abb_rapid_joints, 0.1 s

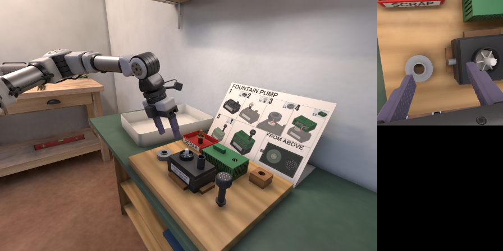R joints -46 104 83 111 86 79 -78, 746 -117 995, 27 -12 -95, 17 -97 18, 70. Torso joints 617. Base. Camera 464 -595 1259, 56 73 -39, 81 -59 4
MoveAbsJ [-45.8,104.0,82.9,110.7,86.1,78.5,-78.5], vmax, fine, tool0;
g_MoveTo 69.5;
Set_torso [617.1];
Set_base [0.0,0.0,0.0];

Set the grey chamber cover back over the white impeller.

MoveAbsJ [-43.2,104.3,86.8,103.7,79.7,84.7,-87.4], vmax, fine, tool0;
Set_base [-0.2,0.1,0.0];
